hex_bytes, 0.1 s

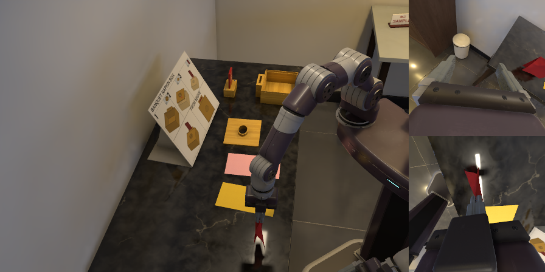R 123 1108 831, -1 100 -1, -99 -1 15, 2. L 306 1053 528, -81 55 -17, -25 -6 97, 94. Base. Camera 1226, -3 67 74, 100 5 0

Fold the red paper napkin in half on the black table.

800800800800800800FFF800800800800800800000800800800
